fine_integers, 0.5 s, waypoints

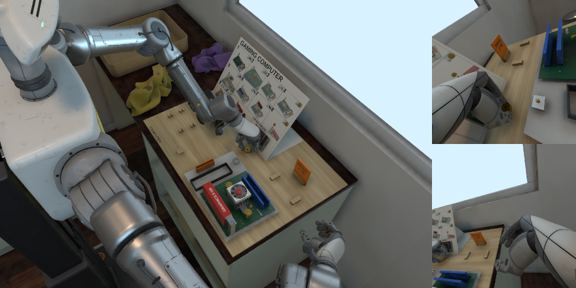R 540 -403 184, 13 76 -64, 99 -17 0, 36, tips 14 24 134, 25 76 135, 6 77 135, -11 78 132. L 629 23 26, 0 0 -100, -70 72 0, 8, tips 16 -33 134, 17 -67 135, 7 -47 75, -11 -44 67. Base. Camera 81 -602 1133, 33 51 -79, 84 -54 0
53982,-40322,18380,-18674,-15673,-8704,3624,1424,2439,13439,2519,7649,13522,622,7717,13502,-1133,7757,13161,62908,2335,2613,-11854,29092,-2,819,1564,-3256,13362,1656,-6674,13528,700,-4716,7516,-1058,-4367,6706,0,0,0

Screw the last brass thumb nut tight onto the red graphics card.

53980,-40327,18381,-18675,-15673,-8704,3620,1417,2441,13440,2520,7640,13520,620,7712,13501,-1131,7773,13156,62632,2007,3716,-11853,29091,-2,0,1664,-4856,12862,1889,-5074,13009,710,-4728,6935,-1059,-4499,6106,6,-5,1
